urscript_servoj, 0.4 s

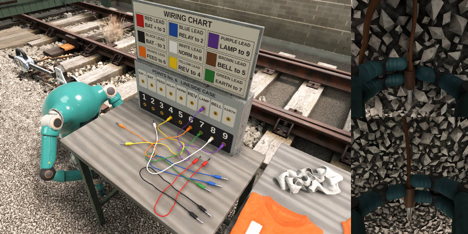R joints 63 51 -59 98 37 -69 78, 429 -193 98, 0 -1 -100, 97 -23 1, 5, tips 0 -12 127, 12 8 130, -12 11 131. L joints 82 20 -92 63 -139 54 -58, 392 18 -1, 1 1 -100, -80 -60 -1, 10, tips 0 15 129, 12 -11 130, -12 -13 131. Torso joints 15. Base. Camera 1529 -747 1705, -47 64 -62, 80 60 1
servoj([1.1076, 0.8907, -1.0248, 1.7122, 0.6507, -1.2017, 1.3531]) # right
rq_move(246) # right
set_thumb([0.000, -0.012, 0.127]) # right
set_index([0.012, 0.008, 0.130]) # right
set_middle([-0.012, 0.011, 0.131]) # right
servoj([1.4335, 0.3521, -1.6015, 1.1007, -2.4317, 0.9410, -1.0167]) # left
rq_move(235) # left
set_thumb([0.000, 0.015, 0.129]) # left
set_index([0.012, -0.011, 0.130]) # left
set_middle([-0.012, -0.013, 0.131]) # left
set_torso([0.015])
set_base([0.000, 0.000, 0.0000])

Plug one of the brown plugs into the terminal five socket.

rq_move(255) # right
set_thumb([0.000, 0.009, 0.111]) # right
set_index([0.012, -0.011, 0.116]) # right
set_middle([-0.012, -0.011, 0.116]) # right
servoj([1.4316, 0.3500, -1.6021, 1.0933, -2.4329, 0.9383, -1.0163]) # left
rq_move(255) # left
set_thumb([0.000, 0.002, 0.120]) # left
set_index([0.012, 0.001, 0.124]) # left
set_middle([-0.012, -0.001, 0.124]) # left
set_base([0.000, 0.000, 0.0001])
